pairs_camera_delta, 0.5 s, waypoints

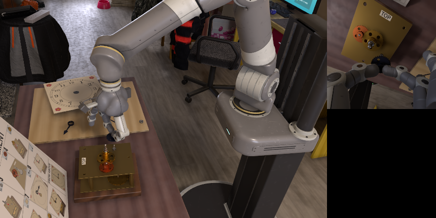R -162 79 988, -6 81 58, -59 -49 63, 5, tips 0 -17 158, 30 95 176, 0 12 160, -30 95 176. Base. Camera 1640, 7 -80 -59

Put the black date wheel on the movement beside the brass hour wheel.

position x=-2 y=+29 z=+22 rotation rx=-0.4 ry=+0.2 rz=+0.2 grip=-5 thumb thumb_x=+0 thumb_y=+4 thumb_z=-3 index index_x=+0 index_y=+0 index_z=+0 middle middle_x=+0 middle_y=-6 middle_z=-3 ring ring_x=+0 ring_y=+0 ring_z=+0 | base forward=+0 left=+0 turn_left=+0.0
